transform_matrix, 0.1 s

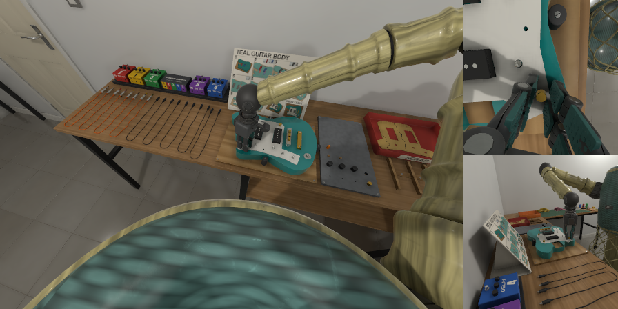R 567 5 81, 0 0 -100, -87 49 0, 19. Base. Head 7 55. Camera 122 8 636, 57 7 -82, 12 -99 0
matrix: -0.489 -0.872 0.002 0.567 -0.872 0.489 0.000 0.005 -0.001 -0.002 -1.000 0.081; gripper: 0.019
base: 0.000 0.000 0.000
head: 0.119 0.960

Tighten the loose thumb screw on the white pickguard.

matrix: -0.322 -0.947 0.002 0.567 -0.947 0.322 0.001 0.006 -0.001 -0.001 -1.000 0.081; gripper: 0.000
head: 0.119 0.959
